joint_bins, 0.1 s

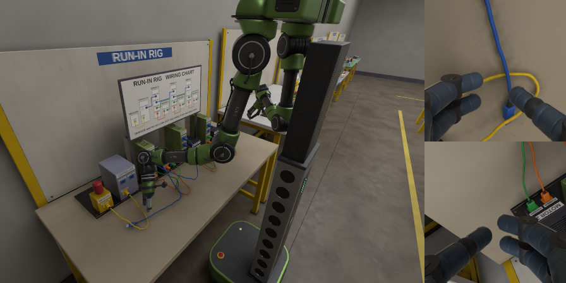R joints 42 -16 125 -20 -86 -100, 345 -447 244, 41 8 -91, 41 88 26, 6, tips 0 -12 146, 12 11 146, -12 11 147. L joints 32 4 78 -37 -94 -60, 378 487 77, 9 9 -99, -85 53 -2, 25, tips 0 22 145, 12 -20 146, -12 -20 146. Torso joints 817. Base. Camera -255 886 843, 50 -71 -50, -80 -60 5

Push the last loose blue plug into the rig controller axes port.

128 128 128 128 128 128 12 128 128 128 128 128 128 128 128 128 141 130 124 140 140 122 50 128 128 128 128 128 128 128 128 128 128 128 128 128
